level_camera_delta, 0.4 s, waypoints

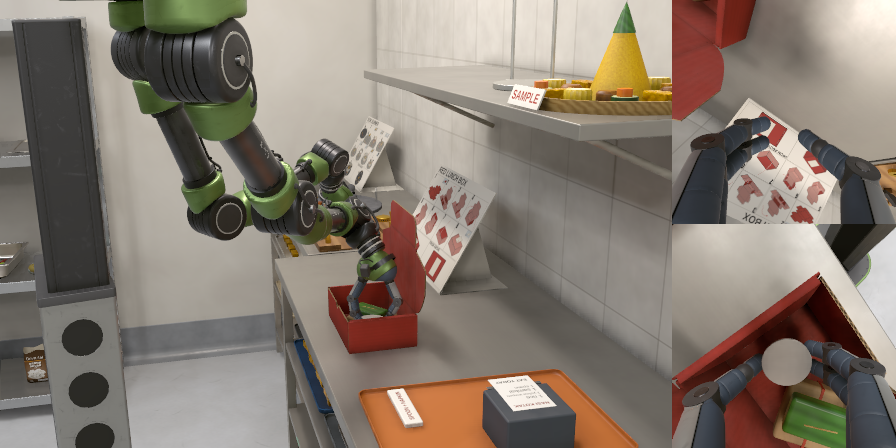R 69 654 1561, -8 97 -23, -95 0 31, 41, tips 0 -28 145, 12 29 147, -12 31 146. L 50 540 1887, 53 84 10, -60 29 74, 30, tips 0 24 145, 12 -23 147, -12 -23 146. Base. Camera 1571, -1 27 96, 100 3 0

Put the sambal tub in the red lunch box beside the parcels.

R501535500500500500485t500507498i500489497m500497500 L500500500500500500499t500500500i500501499m500500500 B500500500
